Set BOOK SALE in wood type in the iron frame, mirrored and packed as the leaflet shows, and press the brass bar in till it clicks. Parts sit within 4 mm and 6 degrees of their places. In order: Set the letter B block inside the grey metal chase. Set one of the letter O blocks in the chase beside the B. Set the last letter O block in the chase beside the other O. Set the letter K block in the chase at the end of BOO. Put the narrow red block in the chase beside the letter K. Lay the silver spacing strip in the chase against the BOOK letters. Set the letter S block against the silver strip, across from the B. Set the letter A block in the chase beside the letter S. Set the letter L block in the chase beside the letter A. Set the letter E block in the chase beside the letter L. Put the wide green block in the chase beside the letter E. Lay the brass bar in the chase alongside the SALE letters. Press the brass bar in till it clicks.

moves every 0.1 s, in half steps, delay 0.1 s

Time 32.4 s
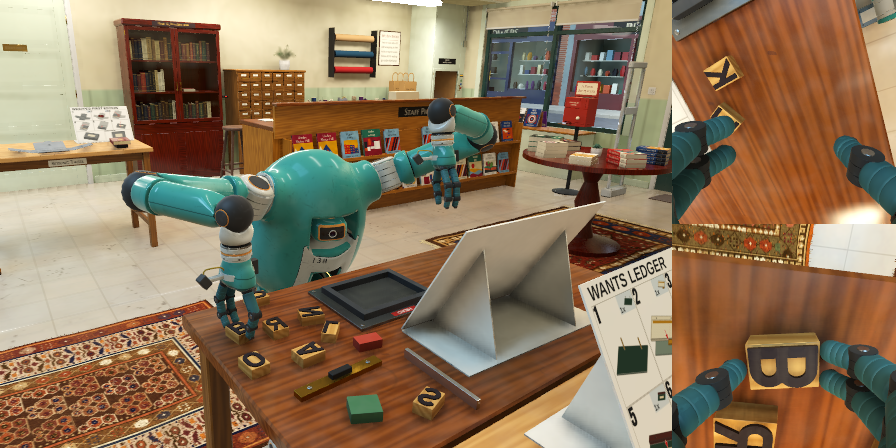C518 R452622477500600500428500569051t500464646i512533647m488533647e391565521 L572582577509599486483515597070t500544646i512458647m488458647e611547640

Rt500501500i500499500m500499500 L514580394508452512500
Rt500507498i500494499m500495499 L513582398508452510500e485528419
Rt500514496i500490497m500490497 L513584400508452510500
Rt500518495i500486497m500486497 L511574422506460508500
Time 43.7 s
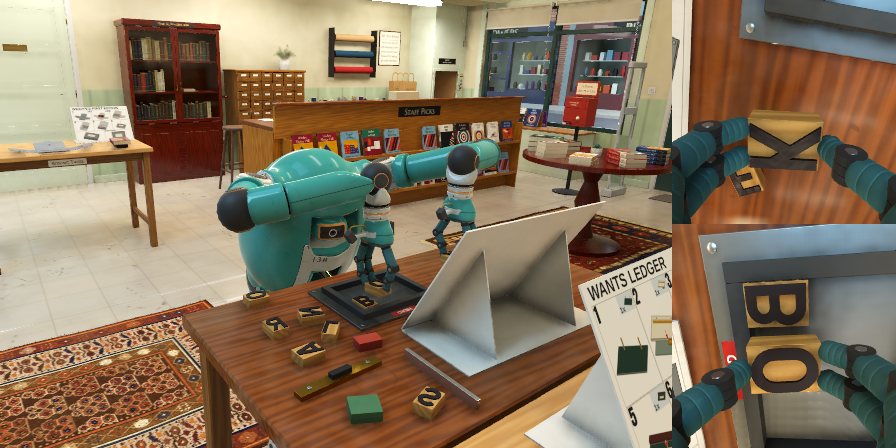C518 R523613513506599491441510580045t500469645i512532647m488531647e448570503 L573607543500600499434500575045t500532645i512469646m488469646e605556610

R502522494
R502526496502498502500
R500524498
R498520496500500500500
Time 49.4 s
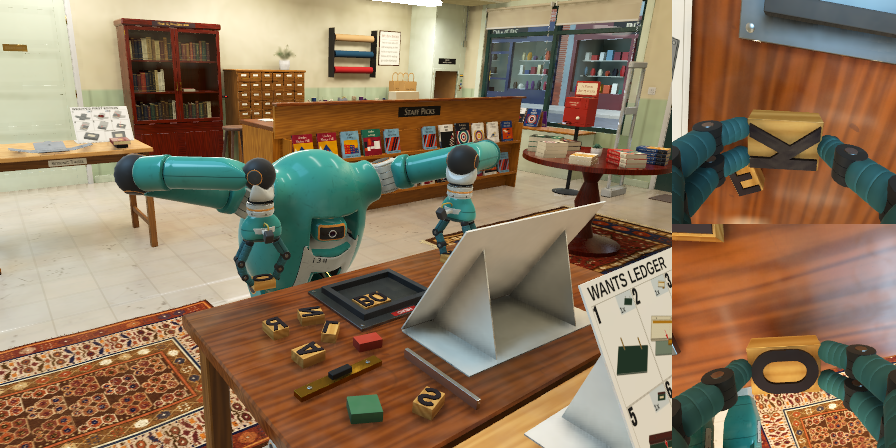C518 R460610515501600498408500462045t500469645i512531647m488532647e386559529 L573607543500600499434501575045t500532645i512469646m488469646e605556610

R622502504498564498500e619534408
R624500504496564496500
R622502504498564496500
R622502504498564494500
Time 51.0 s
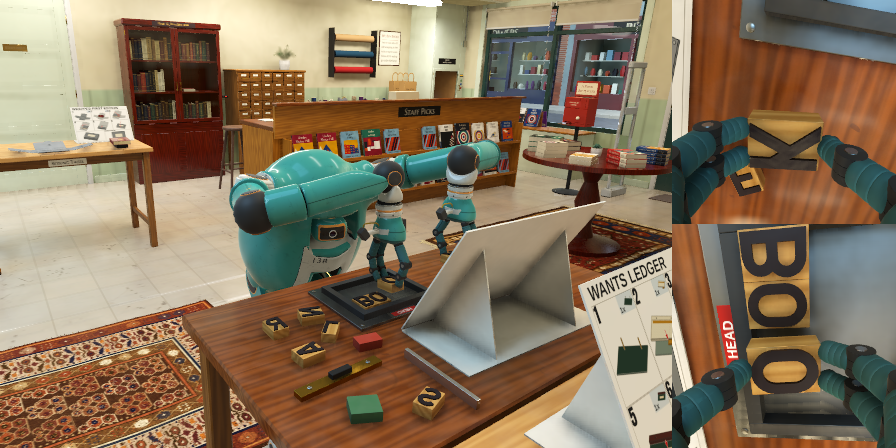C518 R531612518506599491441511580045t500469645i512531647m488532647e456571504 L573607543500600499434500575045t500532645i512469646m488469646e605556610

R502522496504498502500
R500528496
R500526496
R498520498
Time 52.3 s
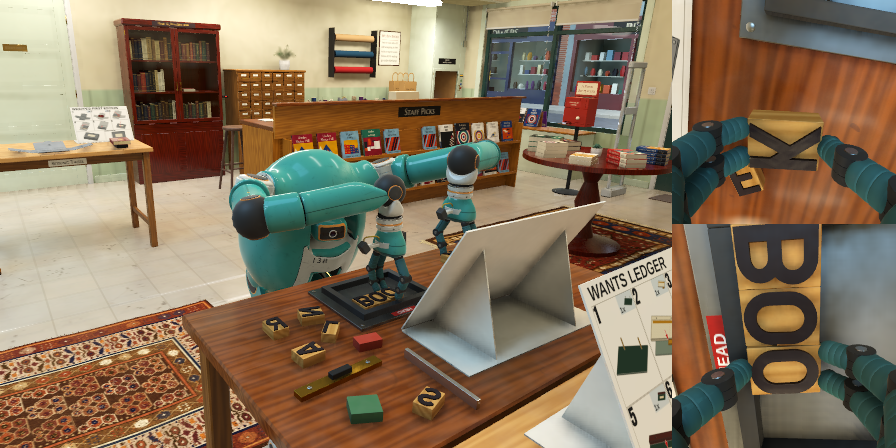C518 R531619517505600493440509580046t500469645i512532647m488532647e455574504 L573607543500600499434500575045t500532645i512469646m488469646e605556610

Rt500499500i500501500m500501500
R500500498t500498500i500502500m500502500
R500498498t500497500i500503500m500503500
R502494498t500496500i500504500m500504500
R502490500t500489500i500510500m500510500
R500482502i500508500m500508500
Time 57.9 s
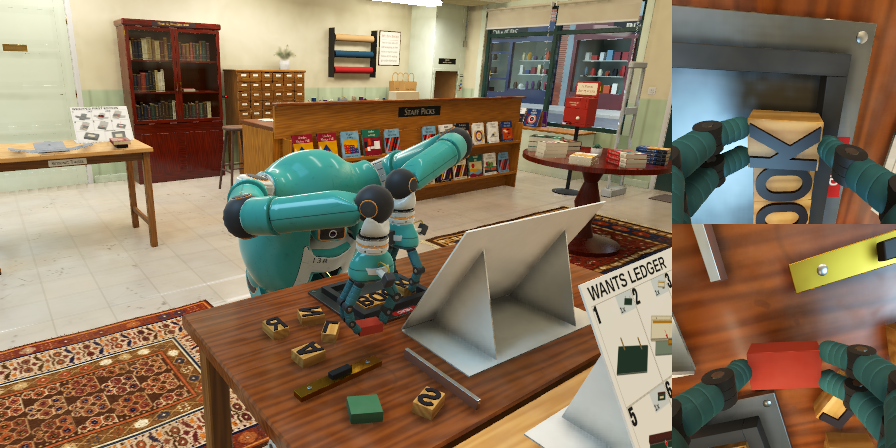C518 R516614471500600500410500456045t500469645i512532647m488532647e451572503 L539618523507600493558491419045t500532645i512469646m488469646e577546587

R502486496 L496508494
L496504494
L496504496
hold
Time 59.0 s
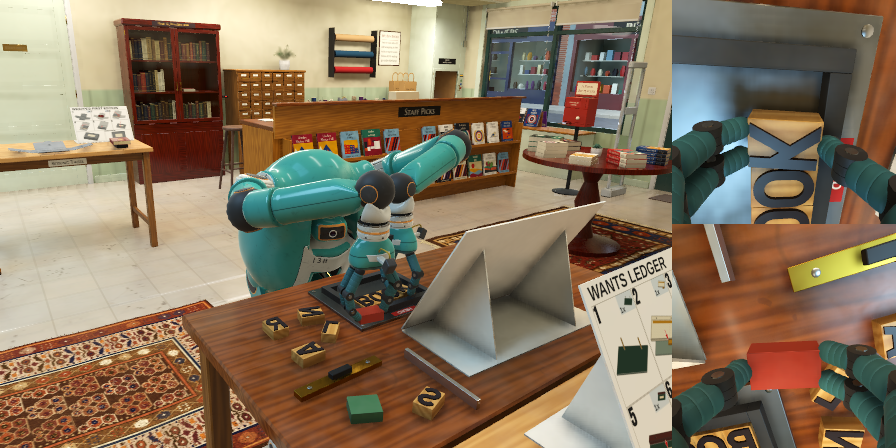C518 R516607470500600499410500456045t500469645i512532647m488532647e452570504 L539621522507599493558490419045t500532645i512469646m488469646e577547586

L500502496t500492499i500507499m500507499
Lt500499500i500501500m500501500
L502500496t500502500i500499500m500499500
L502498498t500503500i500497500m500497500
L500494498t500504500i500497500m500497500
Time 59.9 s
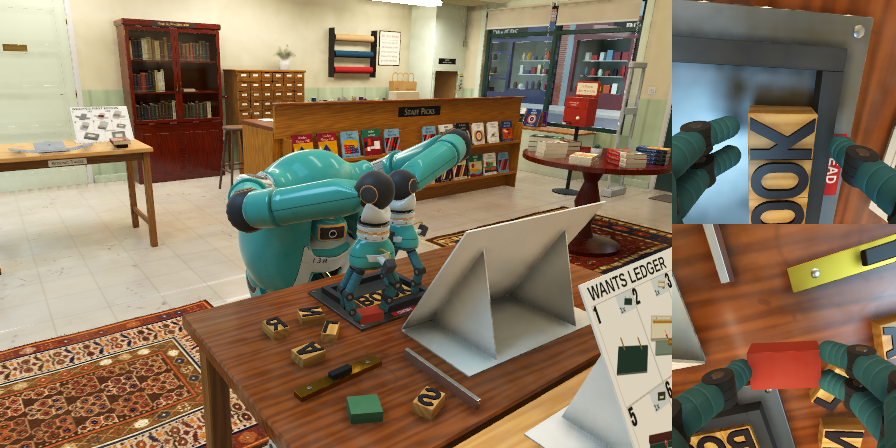C518 R516607470500600499410500456045t500469645i512532647m488532647e452570504 L539618522507600493558491419062t500540645i512461647m488461647e577547586

L514452504
L553460522
L591472539
L612488548502504500500e574492569
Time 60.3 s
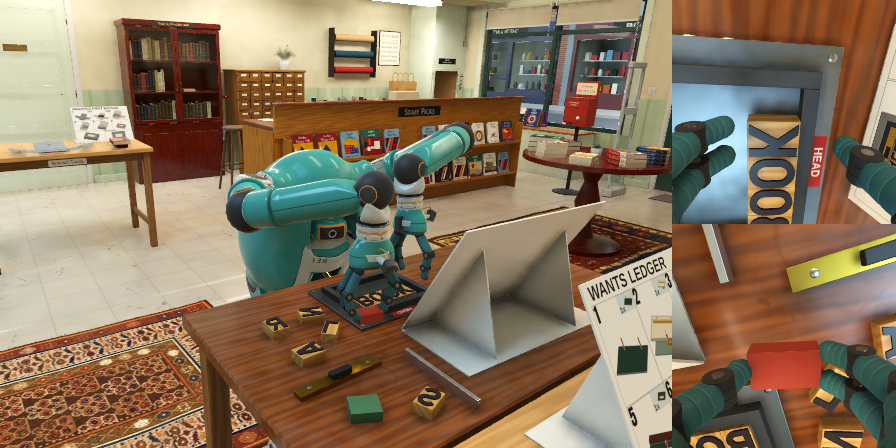C518 R516607470500600500410500456045t500469645i512532647m488532647e452570504 L547609525507600493558490419069t500544645i512457647m488457647e580543590

L614498548502512500500e572500570
R500500500 L607500546506538500500e568514566
L601500543508566498500e558522556
R500502500 L601502541508580498500e552524556
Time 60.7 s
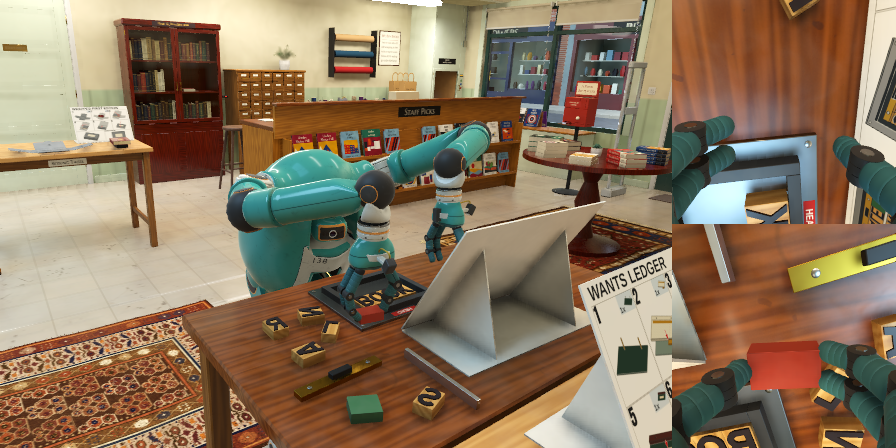C518 R516607470500600499410500456045t500469645i512532647m488532647e453570504 L570608536505600494541493409069t500544645i512457647m488457647e595543605

L599500539508584500500e544524552
L599506539508584502500e538524549
L591512537508580502500e533526543
L561524526506564500500
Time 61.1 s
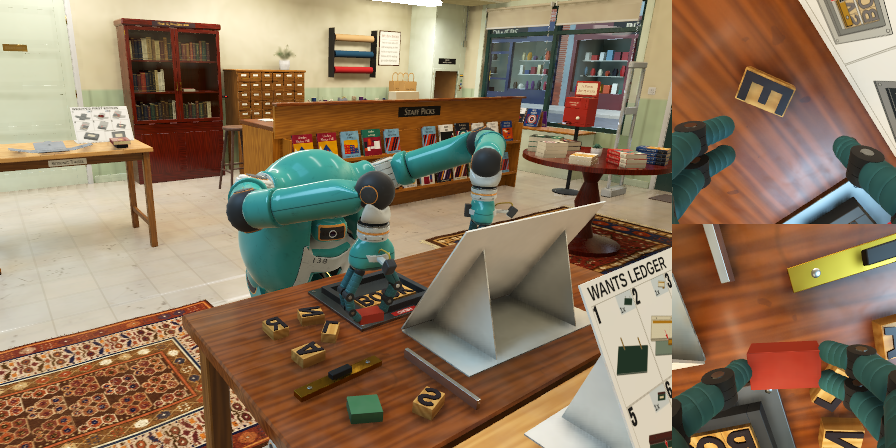C518 R516607470500600499410500456045t500469645i512532647m488532647e452570504 L591609545501600498481498402069t500544645i512457647m488457647e605549618

L530530513504542500500
L510522504502522500500
hold
hold
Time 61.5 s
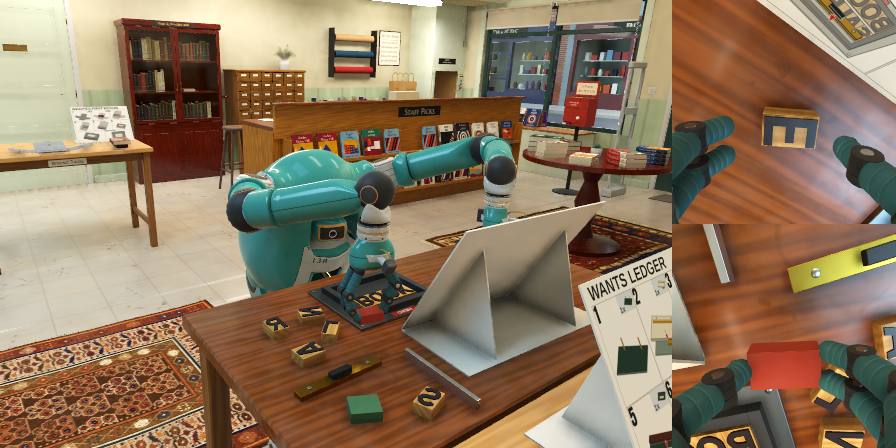C518 R516607470500600499410500456045t500469645i512532647m488532647e452570504 L597614548499600501455500411069t500544645i512457647m488457647e609553621

hold
R509500518500486500500 L492512498498502500500t500495500i500505500m500505500
R521500539498468498500 L488524496
R536500563494446496500 L490532498500502500500t500495500i500505500m500505500
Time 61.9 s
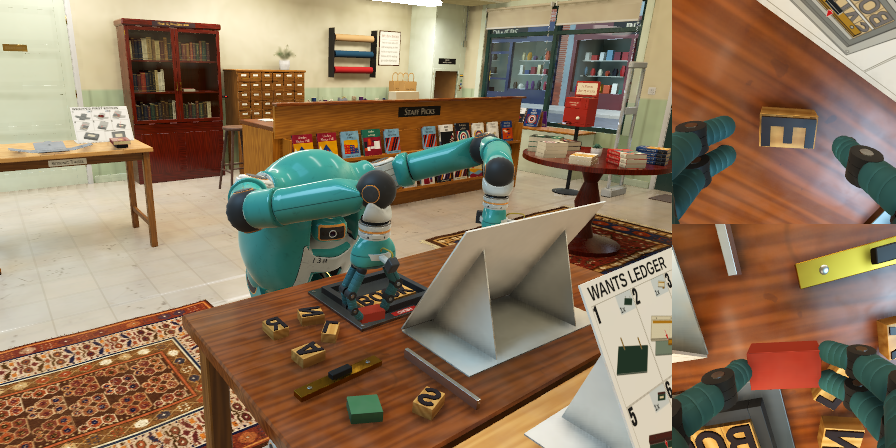C518 R517607472500600499412500453045t500469645i512532647m488532647e452570504 L596615548500600500454500411068t500543645i512458647m488458647e609554621

R545502584492430496500 L494536500t500495500i500505500m500505500
R551502594490422498500 L496530500t500495500i500505500m500505500
R551502596490420500500 L498520500t500495500i500505500m500505500
R551500594490420500500 Lt500495500i500505500m500505500
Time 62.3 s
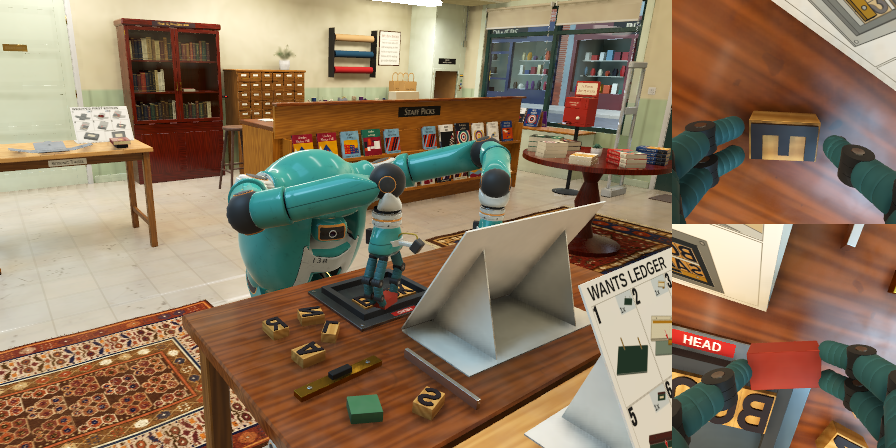C518 R527608491504600493450496413045t500469645i512532647m488532647e453571504 L595622548500600500453500412054t500536645i512465647m488465647e609556620

R551502594490422502500e534492507 Lt500495500i500505500m500505500
R551502594488422502500 Lt500495500i500505500m500505500
R549502594488422504500 Lt500497499i500502499m500502499
R549504594488422506500 Lt500490498i500507499m500507499
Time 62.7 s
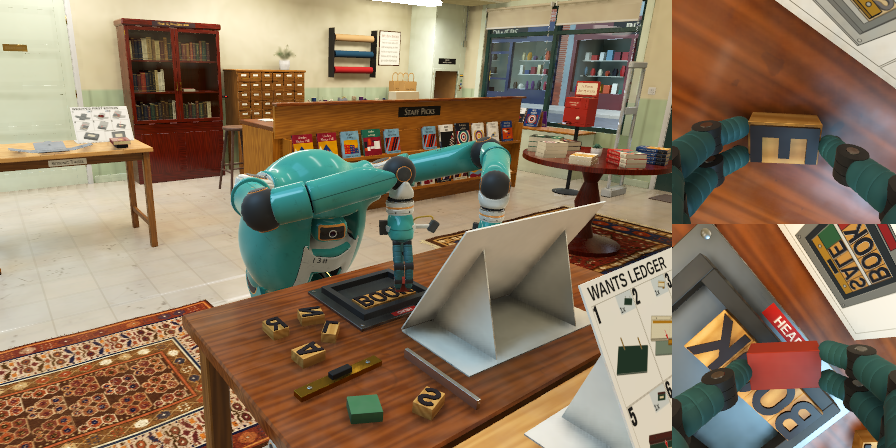C518 R537608511508599487507487401045t500469645i512532647m488532647e460570505 L595623548500600500453500412048t500533646i512468647m488468647e610557620

R547508590488424506500 Lt500484496i500511497m500511497
R534518565490442504500 Lt500483495i500513497m500513497
R519524535494462504500 Lt500483495i500514497m500514497
R508518512498480502500 L500500498
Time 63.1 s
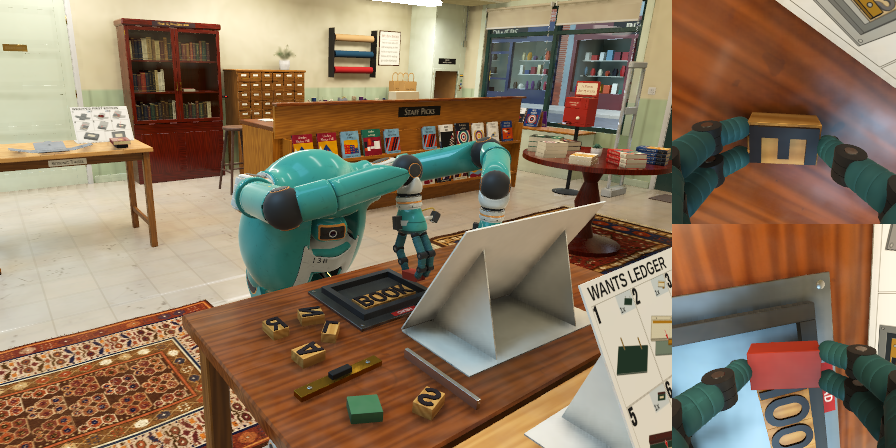C518 R545610527511598483551480416045t500469645i512532647m488532647e471570509 L595623548500600500453500411046t500531645i512469646m488469646e610557620

hold
R500500500
hold
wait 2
R500502500498500500500
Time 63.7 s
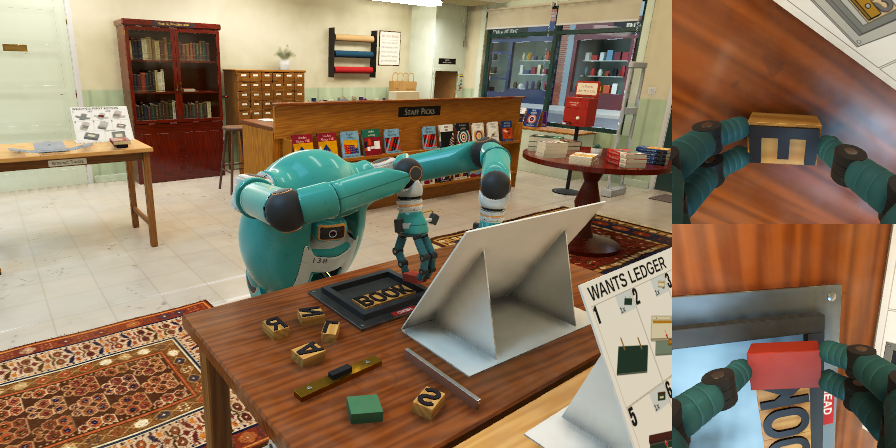C518 R546612529512598483558479421045t500469645i512532647m488532647e472571509 L595623548500600500453500411045t500531645i512469646m488469646e610557620

R498506502494498498500
R498510504494498498500
R496512502
R496510500
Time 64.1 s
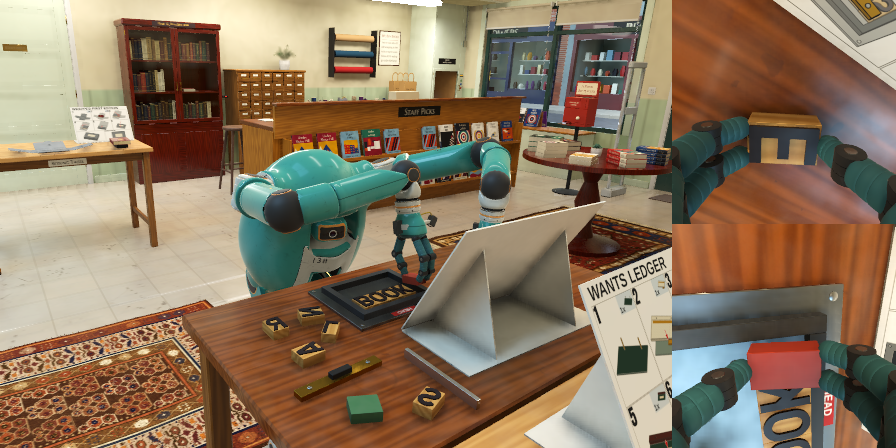C518 R546614529513597480558476422045t500469645i512532647m488532647e472572509 L595623548500600500453500411045t500531645i512469646m488469646e610557620

R496504496
R496502496
hold
R500504500
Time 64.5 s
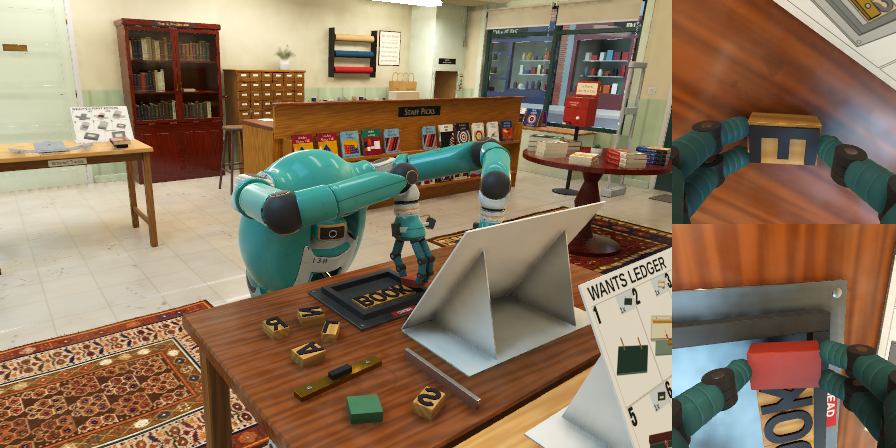C518 R545615529513597480558476422045t500469645i512532647m488532647e471573508 L595623548500600500453500411045t500531645i512469646m488469646e610557620

R500506498
R500508498
R500510500
R500512500
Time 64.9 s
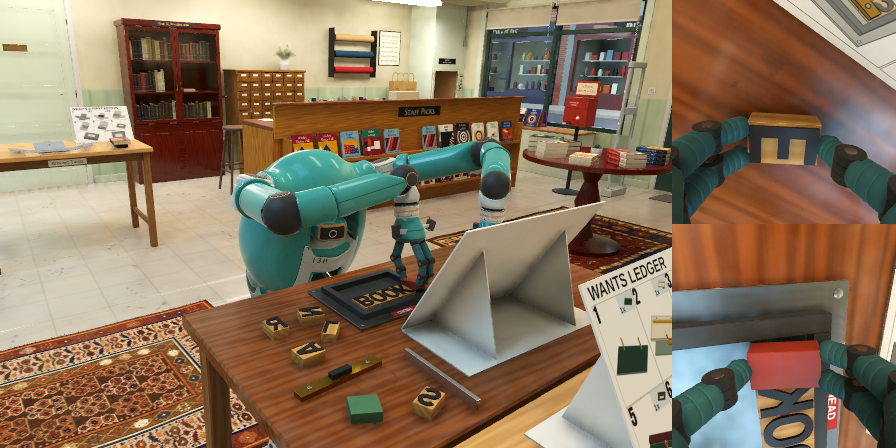C518 R545616528513597480558476422045t500469645i512532647m488532647e471573508 L595623548500600500453500411045t500531645i512469646m488469646e610557620

R500512498
R500510498
R500508498
hold
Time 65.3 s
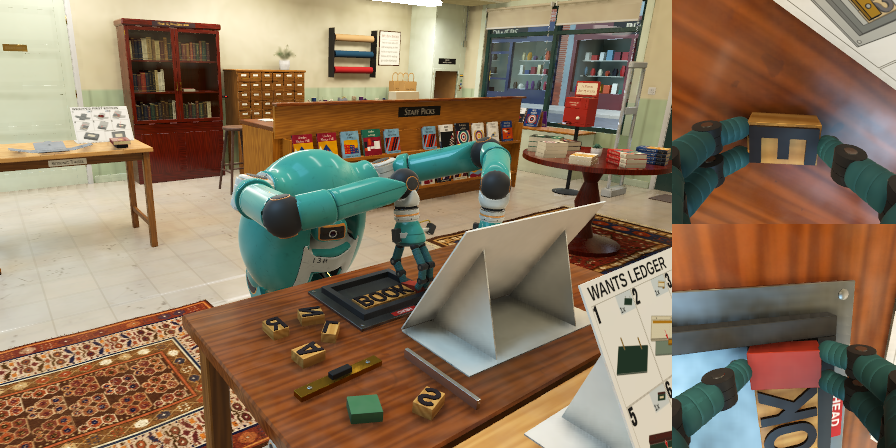C518 R545618528513597480558477422045t500469645i512532647m488532647e471574508 L595623548500600500453500411045t500531645i512469646m488469646e610557620

R500502498
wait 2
R500500498t500510498i500492499m500492499
R502500496t500501500i500499500m500499500
R504498494t500499500i500501500m500501500
R504496494t500498500i500503500m500503500
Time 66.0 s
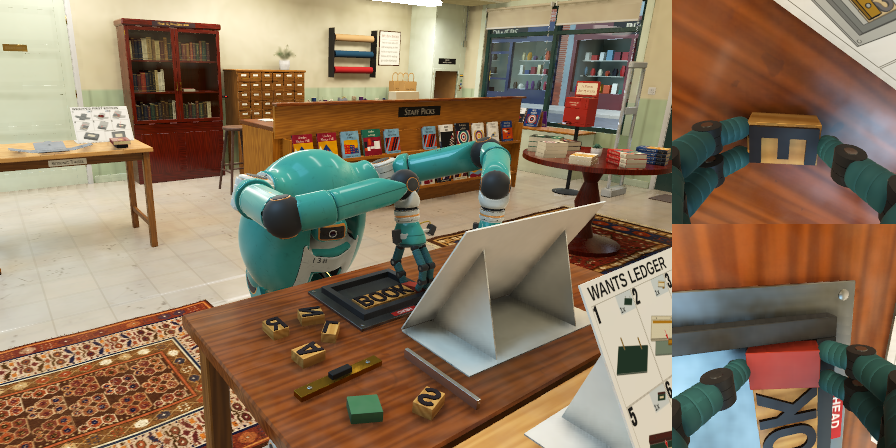C518 R545619528513597480559477422047t500467646i512532647m488532647e471575508 L595623548500600500453500411045t500531645i512469646m488469646e610557620

R502494494t500498500i500505500m500505500
R502490496t500495500i500508500m500508500 L500496500
R500482500t500490499i500509500m500509500 L500478500
R498476502t500490499 L496456500
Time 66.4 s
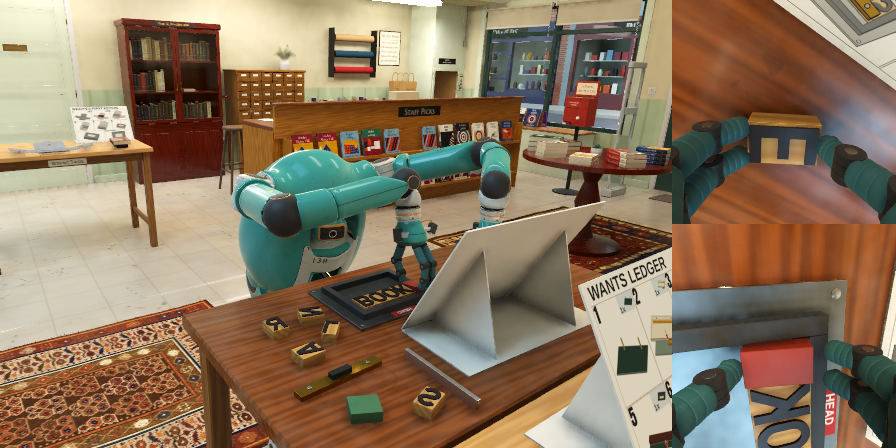C518 R546617527513597480558476422058t500461646i512537647m488537647e471574508 L595622548500600500453500412045t500531645i512469646m488469646e609557620

R490464498t500495500 L478436499
R481454483502500502500 L452428500
R464462443510500506500t500502500 L420450499e477464483
R445480406518500511500 L396480497
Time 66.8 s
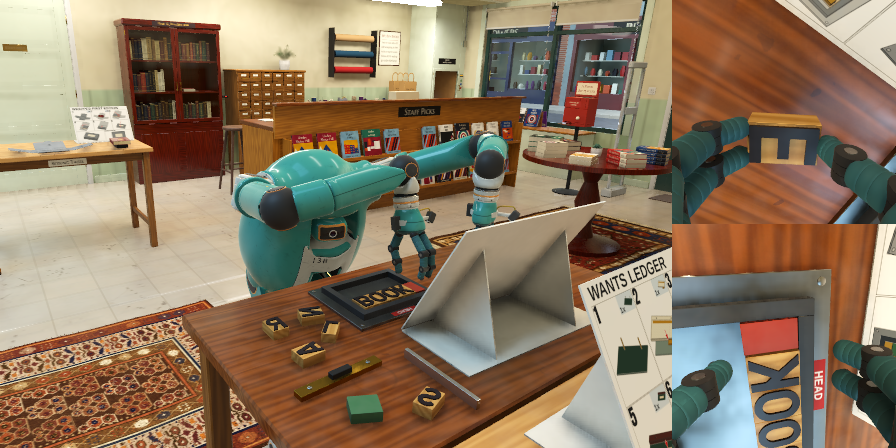C518 R543609524512598481559478422070t500455646i512542647m488542647e469570508 L588609547500600500453499411045t500531645i512469646m488469646e608552620

R429492404522500513500e427486484 L384496496
R424494429522500513500e432480490 L388498496
R437494476516500509500e448486492 L414496499
R454496512510500506500e462488497 L444496500
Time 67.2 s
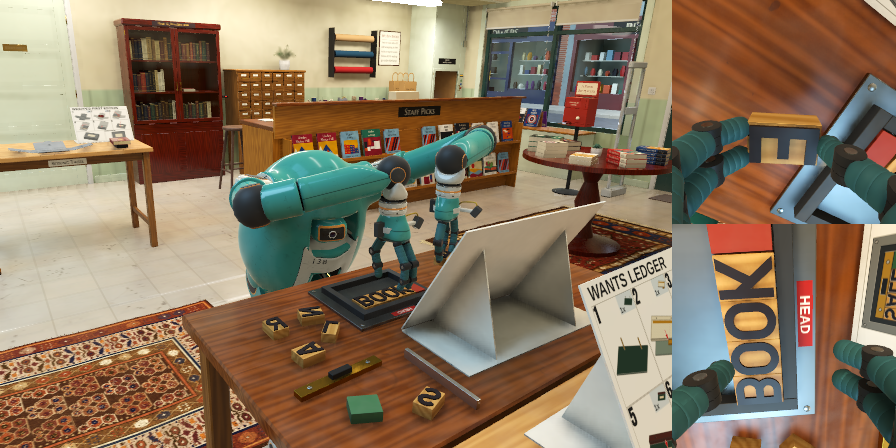C518 R530607508503600495560494420069t500456645i512542647m488542647e456568505 L567608546500600500453500412045t500531645i512469646m488469646e601547612

R473502517e480494499 L474502501
Re494494500 L492498500
hold
hold
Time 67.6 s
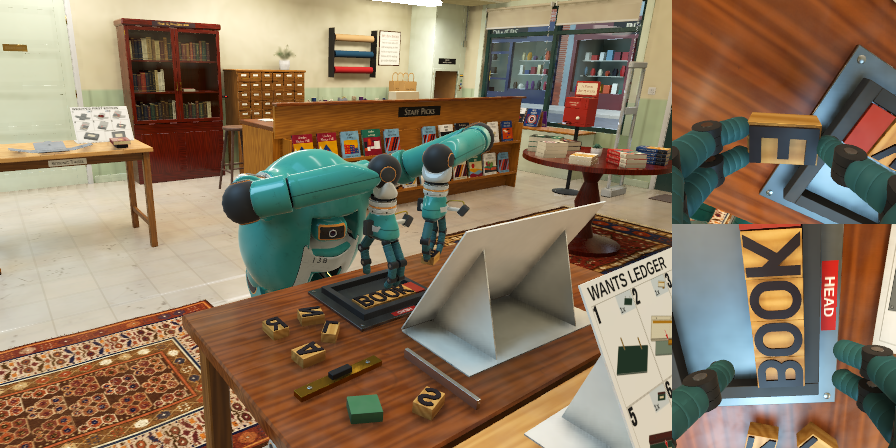C518 R523607509500600499560499420069t500456645i512542647m488542647e450566504 L559607546500600500453500411045t500531645i512469646m488469646e599545609

L500500500
hold
R500500502
R502500502
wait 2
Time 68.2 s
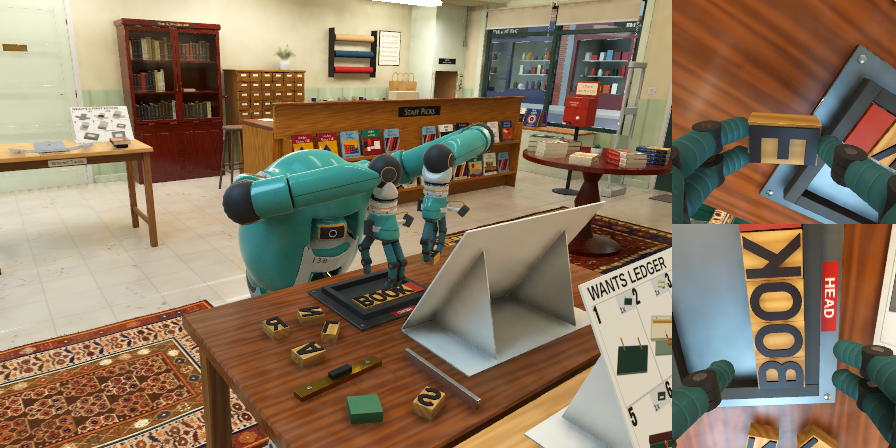C518 R524607510500600499560499420069t500456645i512542647m488542647e451566504 L559607546500600500453500411045t500531645i512469646m488469646e599545609

hold
B500499501
B500496505
B499492511
B499487518
B499483523
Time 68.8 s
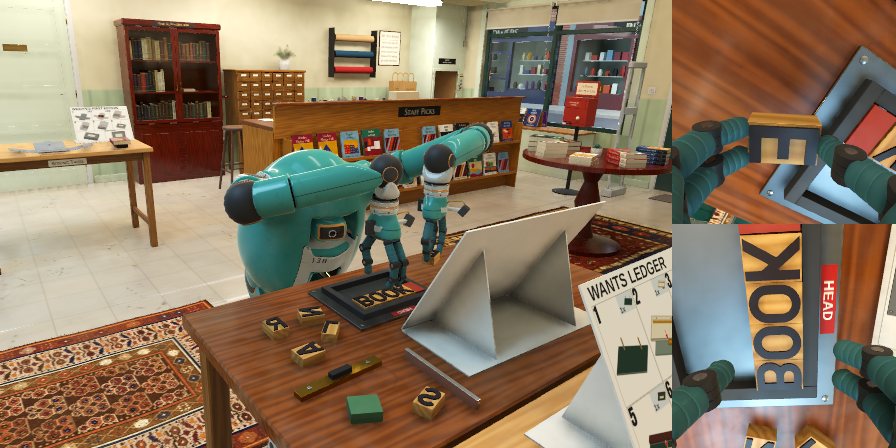C518 R524607510500600499561499421069t500456645i512542647m488542647e451566503 L559607547500600500455500411045t500531645i512469646m488469646e598545610

B499479528
B498475533
B498472538
B498469542
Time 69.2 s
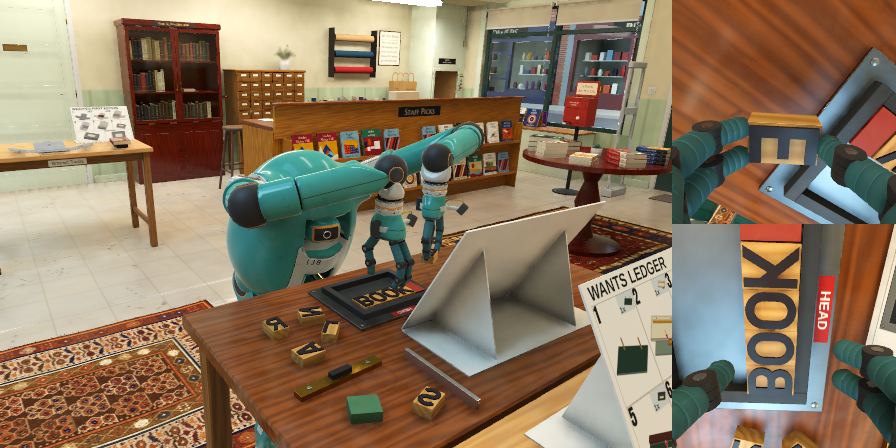C518 R527607509500600499567499426069t500456645i512542647m488542647e455566497 L559607549500600500462500407045t500531645i512469646m488469646e592545615

B499466545
B499465547
B498464549
B498463550
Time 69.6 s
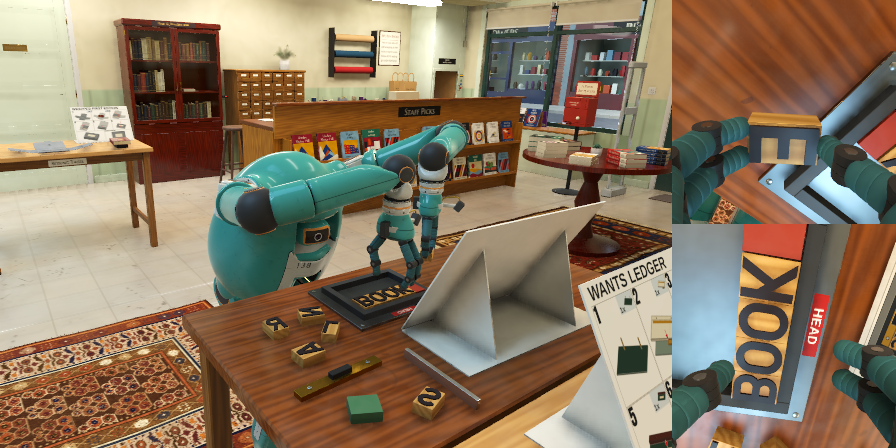C518 R531607509500600499577499436069t500456645i512542647m488542647e461566487 L557607553500600500475500403045t500531645i512469646m488469646e581545623

B498462551
B499462551
B499462551
B498464549
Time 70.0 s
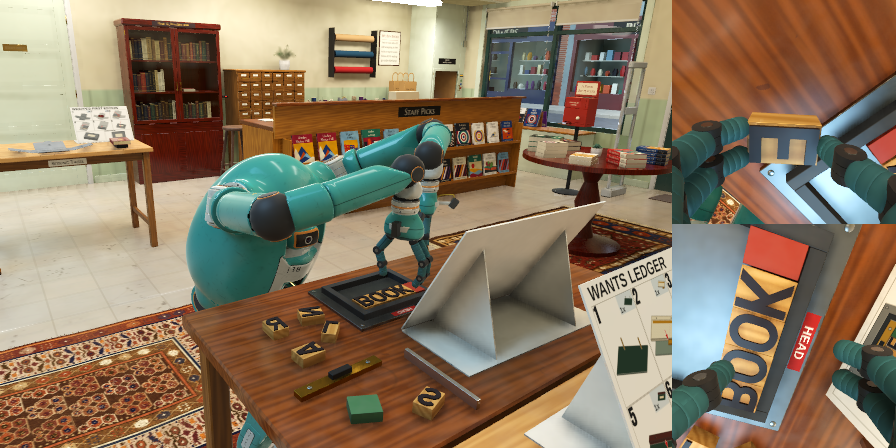C518 R536607510500600499586499448069t500456645i512542647m488542647e470566478 L555607557500600500490500400045t500531645i512469646m488469646e568545630

B498466546
B498468543
B499471539
B499474535
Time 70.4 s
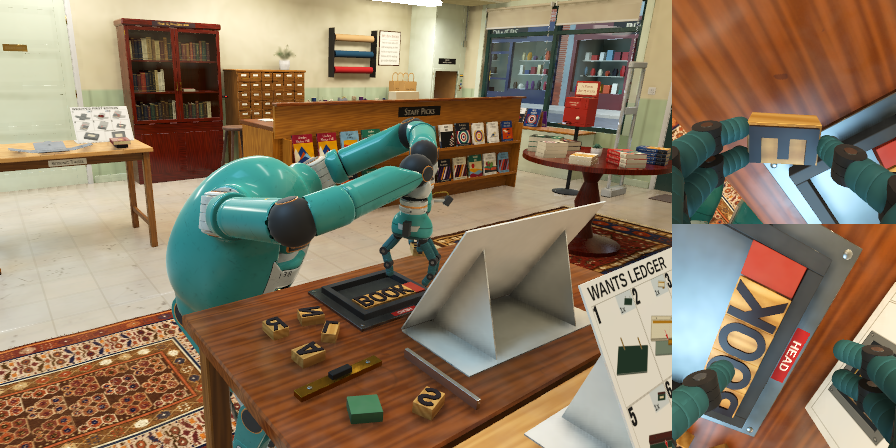C518 R540607512500600499592499461069t500456645i512542647m488542647e480566470 L552607561500600500504500400045t500531645i512469646m488469646e555545635

B499477531
B498481526
B499485520
B499489514
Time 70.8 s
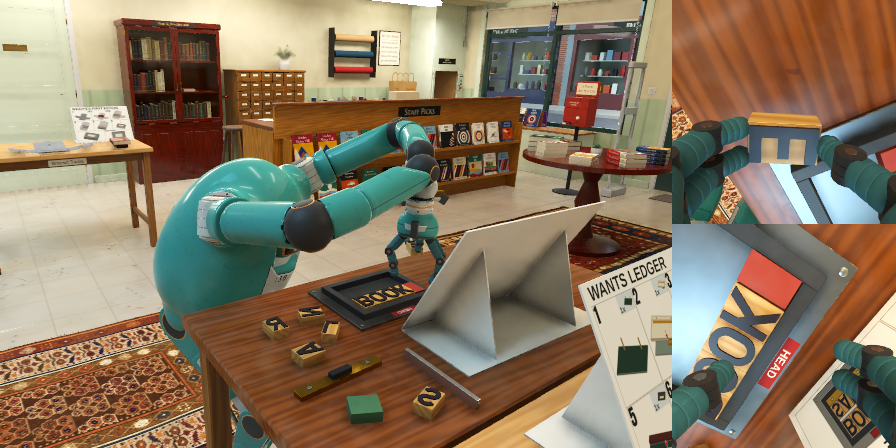C518 R543607513501600499595499469069t500456645i512542647m488542647e487566466 L551607563500600500513500401045t500531645i512469646m488469646e546545637

B499494509
hold
hold
hold
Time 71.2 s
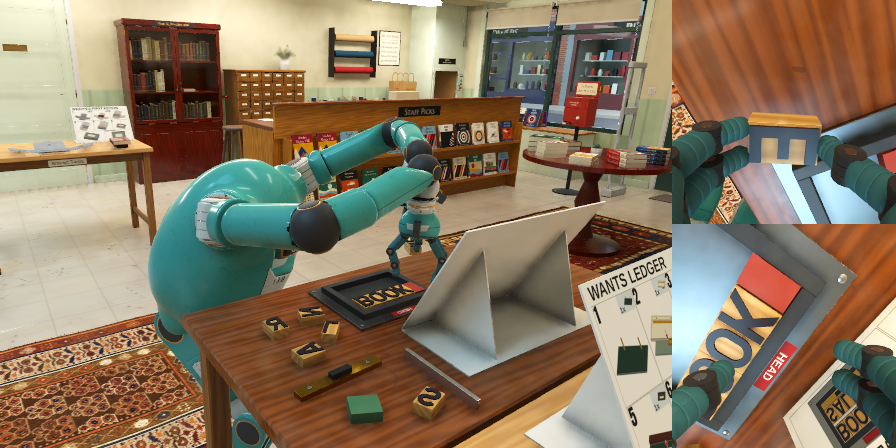C518 R544607513501600499596499473069t500456645i512542647m488542647e489566465 L550607564500600500517500401045t500531645i512469646m488469646e543545638

hold
hold
hold
hold
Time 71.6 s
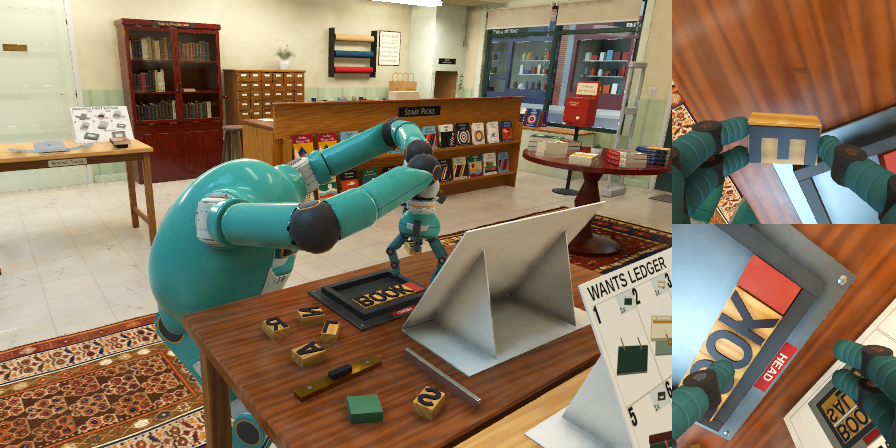C518 R544607513501600499596499473069t500456645i512542647m488542647e489566465 L550607564500600500517500401045t500531645i512469646m488469646e543545638

R483498483t500506500i500494500m500494500
R461496461t500512500i500488500m500488500
R436496434t500512500i500488500
R419498415t500505500i500497500m500497500
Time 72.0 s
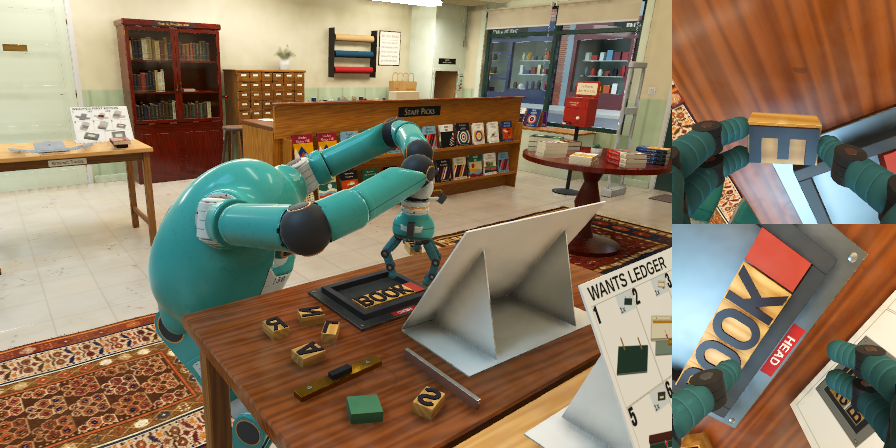C518 R538607508501600499596499473055t500463645i512535647m488535647e485566461 L550607564500600500517500401045t500531645i512469646m488469646e543545638

R411498405t500502500i500497500m500497500
R415498403500502500500t500504499i500496499m500496499
R433500404500520500500t500511498i500491498m500491498e391490462
R453500404502540500500t500503500i500497500m500497500e407486477
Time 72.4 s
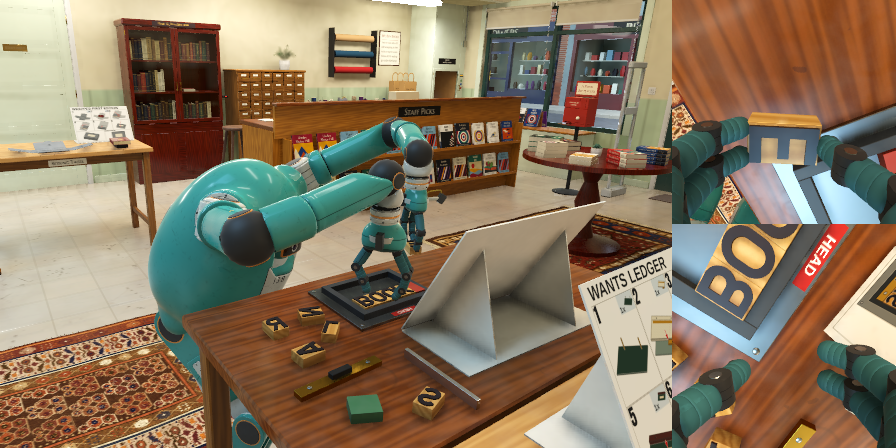C518 R522606489501600499596498472046t500468645i512531647m488531647e462566448 L550607564500600500517500401045t500531645i512469646m488469646e543545638

R479500409502562500500t500498501i500501501m500501501e436490488
R499500416502578500500
R515500420502584500500i500502500m500502500
R525500421504586498500
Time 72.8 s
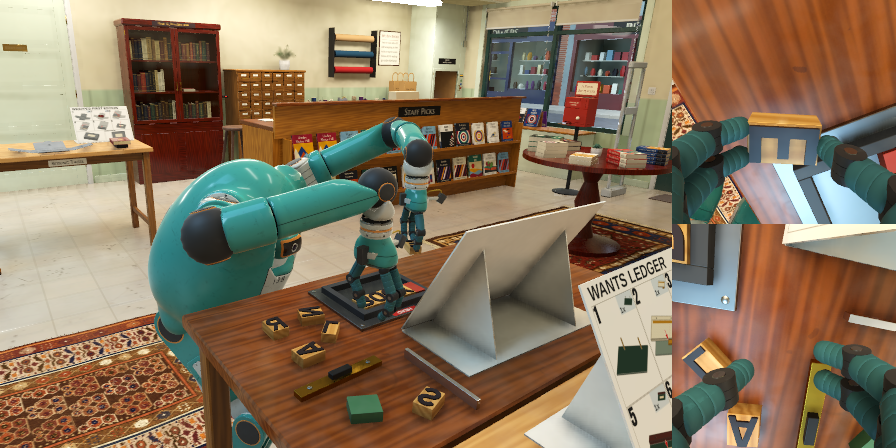C518 R517606470502600501575499434041t500470645i512529647m488529647e447564444 L550607564500600500517500401045t500531645i512469646m488469646e543545638

R533500423504586498500
R538502427504586500500
R546502436504586500500
R556502442504586500500e552504510
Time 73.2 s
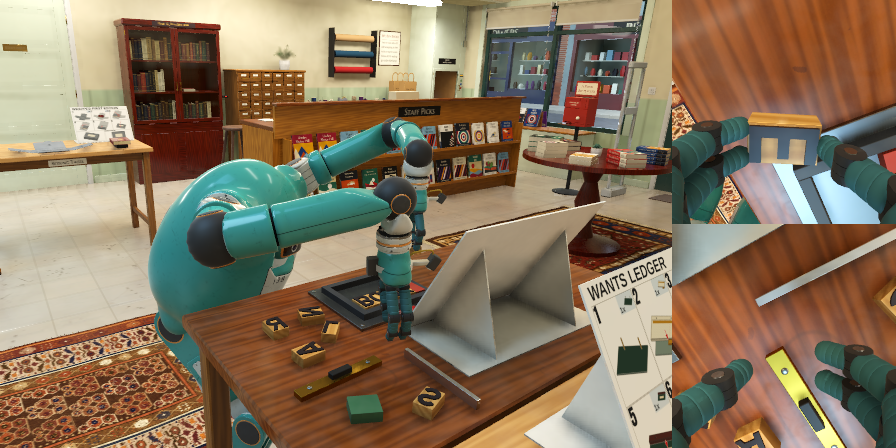C518 R524606454504600503521502402043t500469646i512530646m488530646e450565444 L550607564500600500517500401045t500531645i512469646m488469646e543545638

R566502456504586500500e563500516
R573504470504586500500
R573516482504586502500
R564526490504582502500
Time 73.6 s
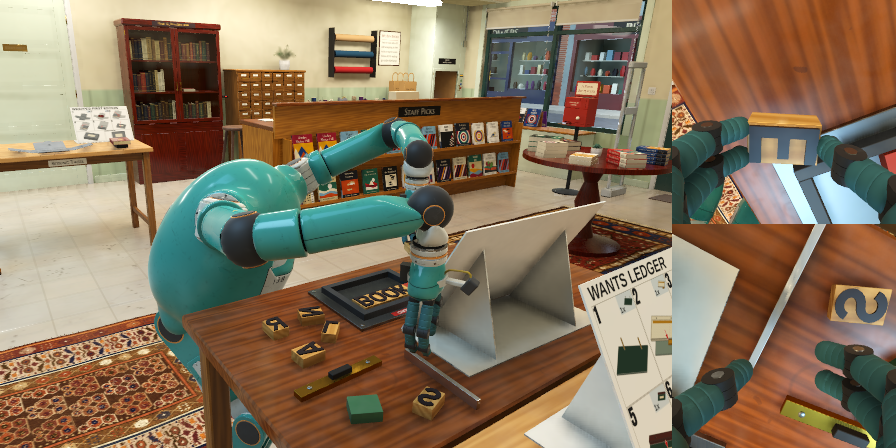C518 R538607444505600505457506410043t500469646i512530646m488530646e462566447 L550608564500600500517500401045t500531645i512469646m488469646e543545638

R540534495504564500500
R516532499502542500500
R502518500500520498500
R500508500500506498500
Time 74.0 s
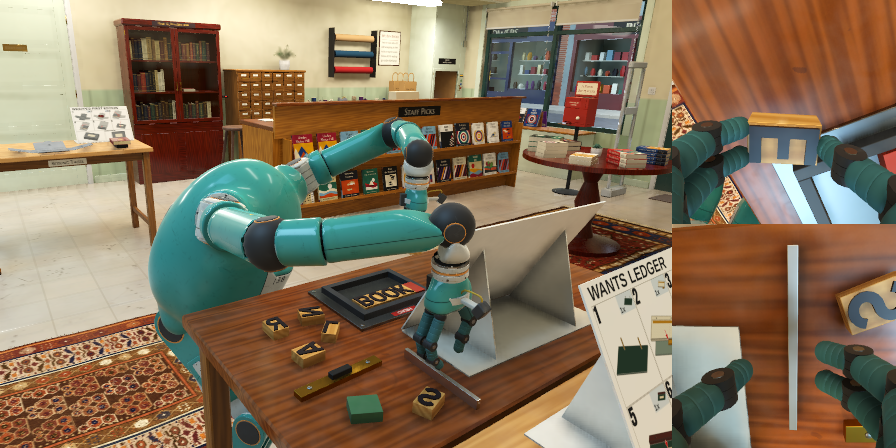C518 R548614443507600505419508442043t500469646i512530646m488530646e471569451 L550607564500600500517500401045t500531645i512469646m488469646e543545638

R500500500
hold
hold
hold
R494512500500500502500t500505500i500495500m500495500
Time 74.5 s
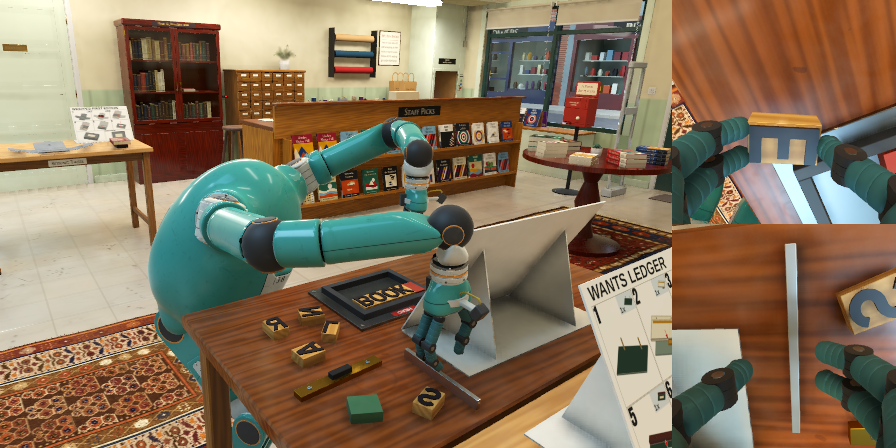C518 R548614443507600505419509443043t500469646i512530646m488530646e470570450 L550607564500600500517500401045t500531645i512469646m488469646e543545638

R490526502
R490536502500498502500t500505500
R494536500t500505500i500495500m500495500
R498530500t500505500i500495500m500495500
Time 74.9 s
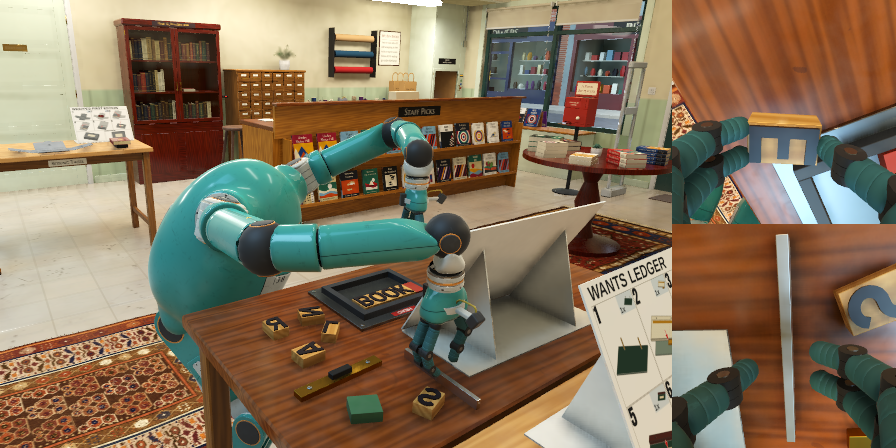C518 R546619443506600505419508442034t500474646i512525646m488525646e469571449 L550607564500600500517500401045t500531645i512469646m488469646e543545638

R498520500t500505500
R500508500t500505500i500495500m500495500
R500502500t500505500i500495500m500495500
Rt500505500
